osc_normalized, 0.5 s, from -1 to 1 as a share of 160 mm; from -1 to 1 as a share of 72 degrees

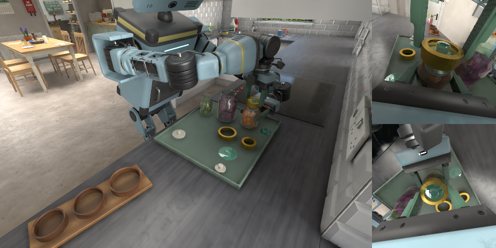R 539 24 1040, 0 2 -100, 93 -37 -1, 64. L 536 16 971, -33 -91 -27, -94 34 1, 71. Base. Camera 742 -659 1381, -53 63 -57, 78 63 -2

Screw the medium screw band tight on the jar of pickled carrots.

[0.002, 0.005, -0.004, -0.008, 0.012, -0.767, 0.02, 0.000, 0.000, 0.000, 0.000, 0.000, 0.000, -0.11, 0.000, 0.000, 0.000]
